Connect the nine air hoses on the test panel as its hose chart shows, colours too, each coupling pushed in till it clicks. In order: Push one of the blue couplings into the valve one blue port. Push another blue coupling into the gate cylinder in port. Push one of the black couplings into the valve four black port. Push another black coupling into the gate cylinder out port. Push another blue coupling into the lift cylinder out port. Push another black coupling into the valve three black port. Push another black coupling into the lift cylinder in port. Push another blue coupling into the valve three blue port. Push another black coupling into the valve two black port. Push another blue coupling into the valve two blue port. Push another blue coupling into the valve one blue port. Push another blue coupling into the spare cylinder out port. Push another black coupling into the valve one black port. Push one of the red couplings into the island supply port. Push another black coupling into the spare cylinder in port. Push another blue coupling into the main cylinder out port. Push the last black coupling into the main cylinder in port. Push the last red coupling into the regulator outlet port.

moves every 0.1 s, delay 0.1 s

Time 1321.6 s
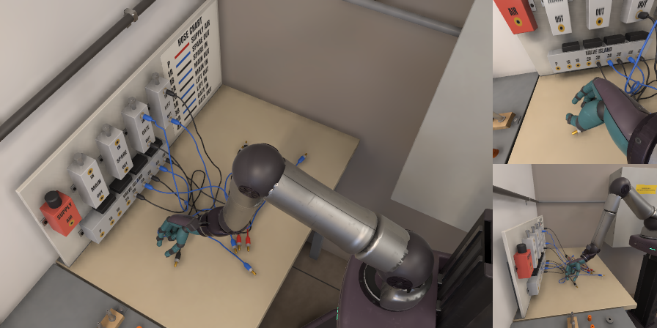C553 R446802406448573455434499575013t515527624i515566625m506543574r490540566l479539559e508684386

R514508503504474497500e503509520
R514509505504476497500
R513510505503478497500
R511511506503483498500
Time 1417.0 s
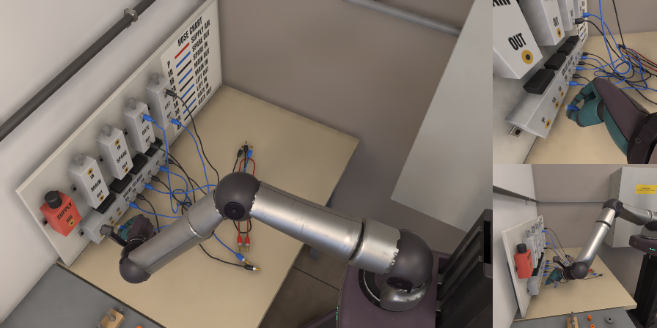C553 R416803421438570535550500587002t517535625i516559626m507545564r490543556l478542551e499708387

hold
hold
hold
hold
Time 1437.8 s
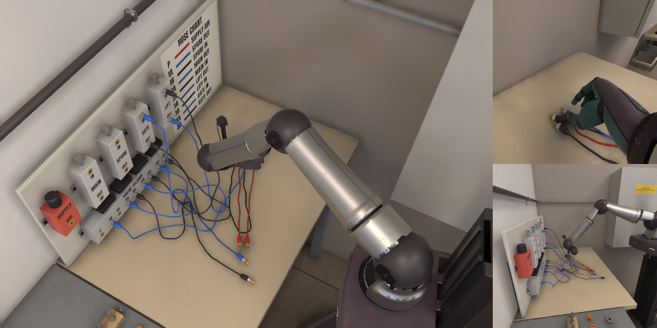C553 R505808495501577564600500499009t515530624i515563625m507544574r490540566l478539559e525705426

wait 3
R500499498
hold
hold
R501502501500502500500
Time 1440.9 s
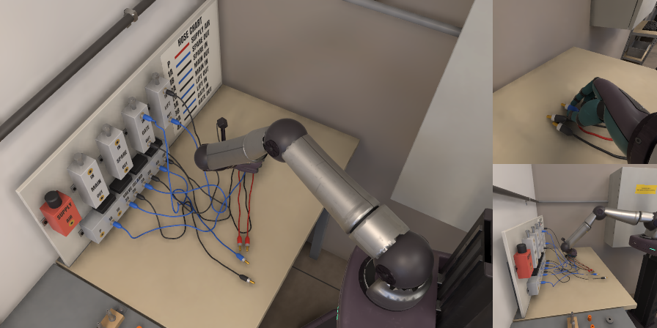C553 R506815496507577564599500489002t516534625i516559625m507544574r490540566l478539559e524715428

Rt500506498i501495498m500500497r500500497l501500497
Rt500505499i501496499m500500497r500500497
Rm500500497l500501498
Rm500500497r500501498
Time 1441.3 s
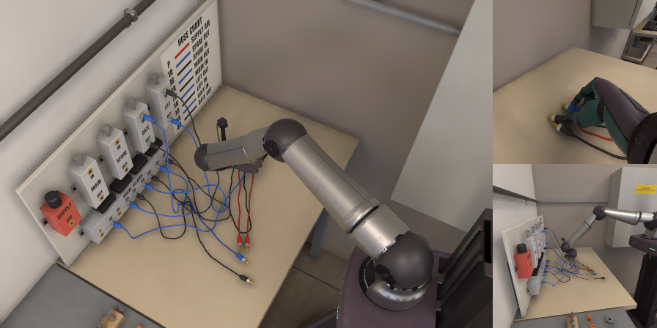C553 R506815496507577564599500489002t516535624i516559625m507544570r490540562l479539555e524715428

Rt500506498i501494498m500500497r500501498l500501499
Rt500507498i501492498m500500497r500501498l500501498
Rt500508497i501491497m500500497r500501497
Rt500504499i500495499
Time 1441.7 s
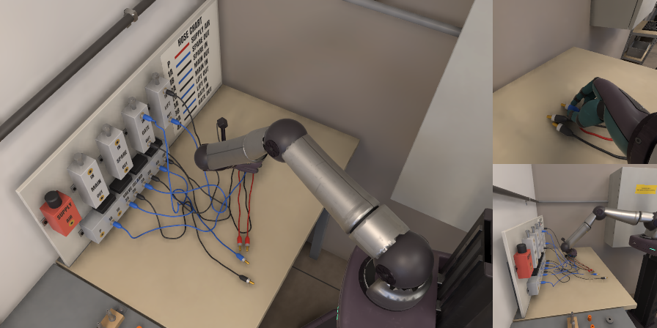C553 R506815496507577564599500489002t516535624i516559625m507544566r490541559l479541554e524715428

Rr500501499
Rm500500501
Rt500506498i501494498r500500501l500500501
Rt500507498i501493498
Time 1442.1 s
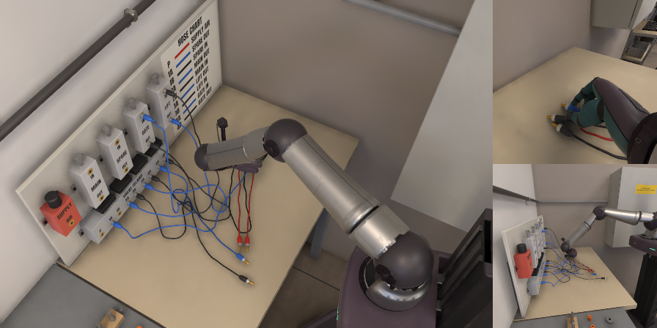C553 R506815496507577564599500489002t516535624i516559625m507544565r490542558l478541552e524715428

R500498499t500506498i501494498m500501499r500500499l500500499
R500495500501498500500t500504499i501495499m499500500r500500499l501500500
R499490501502496500500
R496486504502494500500m500500501r500500501
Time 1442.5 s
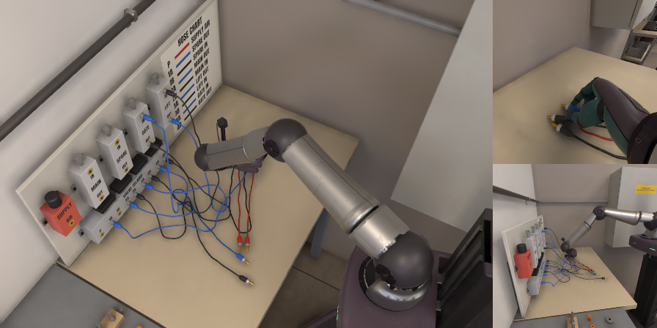C553 R506815496507577564599500489002t515535624i516559625m507545565r490542558l478541552e524715428

R493485507503493500500
R490487510503492500500i500495498m500500501
R489491511503492500500
R488493512503491499500
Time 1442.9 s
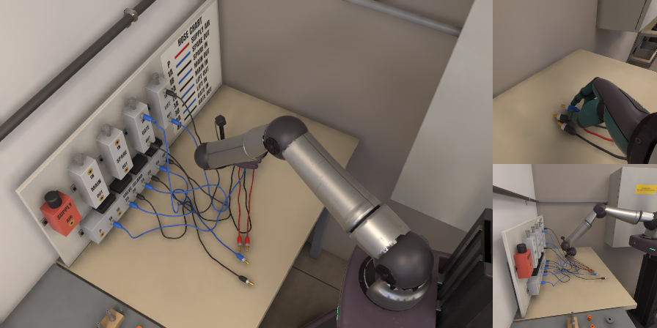C553 R503811498502575566600501496002t515535624i516559626m507544566r490542558l479541553e524711427

R490496511502492499500
R492500509502494500500
R494502506
R497502503
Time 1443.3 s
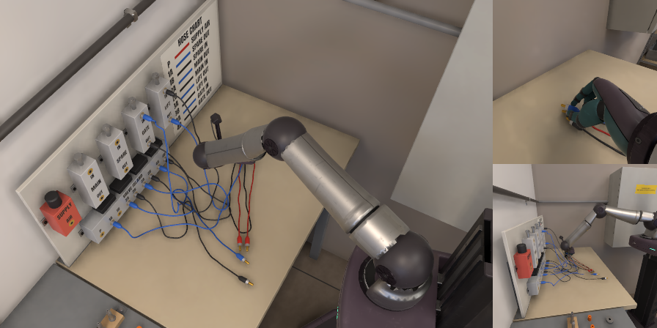C553 R500810502497573568600500504002t515534624i516559625m506544566r490542558l479541553e523712427

hold
hold
hold
hold
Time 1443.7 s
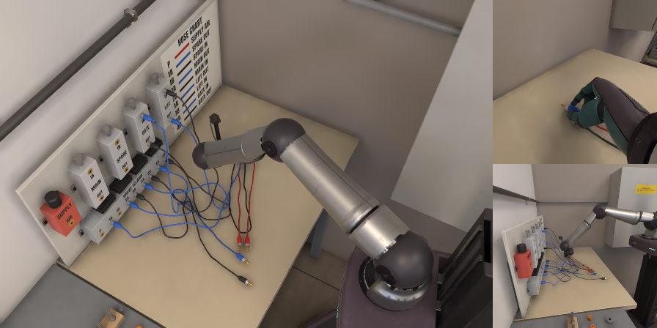C553 R499810503496573568600500505002t515534624i516559625m506544566r490542558l479541553e523713427

hold
hold
hold
hold
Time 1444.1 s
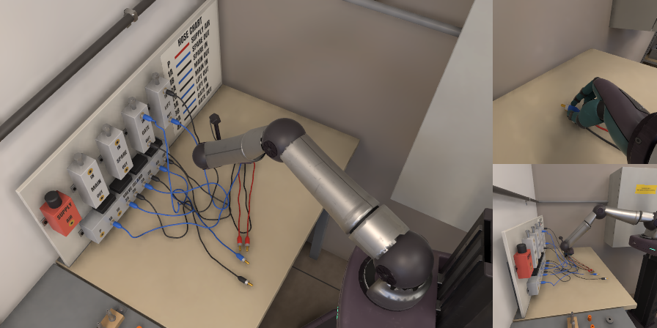C553 R499810503496573568600500505002t515534624i516559625m506544566r490542558l479541553e523713427

hold
hold
hold
Rt502505499
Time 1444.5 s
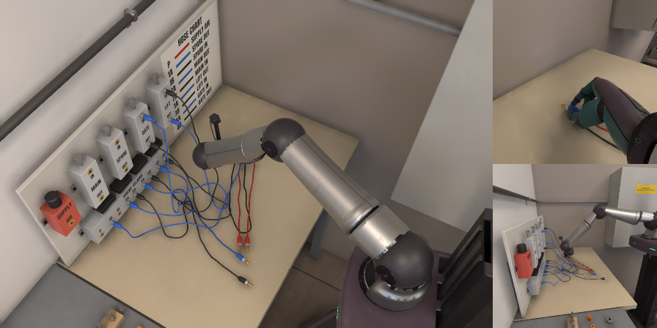C553 R499810503496573568600500505002t515534624i516559625m506544566r490542558l479541553e523713427

hold
hold
hold
hold
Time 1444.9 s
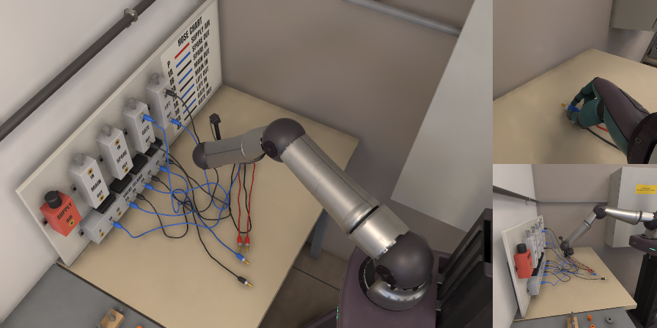C553 R499810503496573568600500505002t516534624i516559625m506544566r490542558l479541553e523713427

hold
hold
R501501499t500504499i500496499r500500501l500499501
R502503499i500497499m500500501
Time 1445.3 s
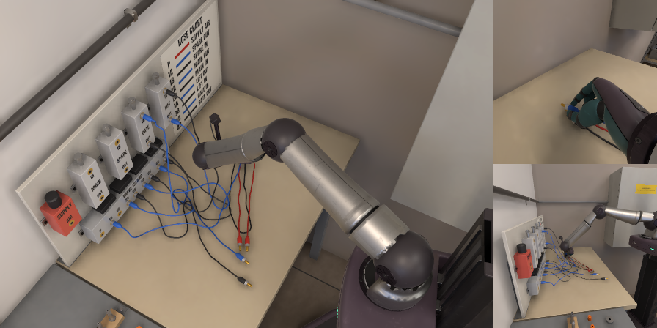C553 R499810503496573568600500505002t516534624i516559625m506544566r490542558l479541553e523713427

R502504500
R501504500r500500501l500500501
R501503500m500500501
hold
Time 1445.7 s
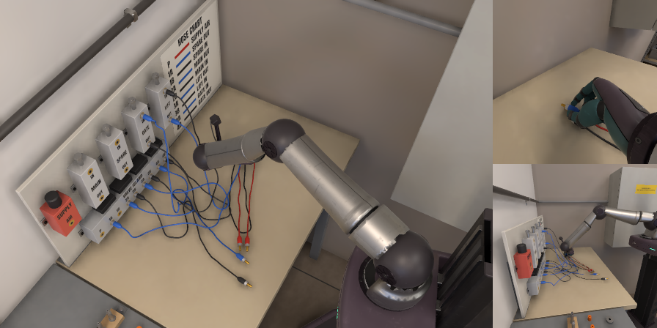C553 R499812503496573568600500505003t516534624i516559625m506544567r490542560l479540554e523714427

R501502499
Rt500503499m500500501
Rr500499501
Ri500497499m500500501l501500501
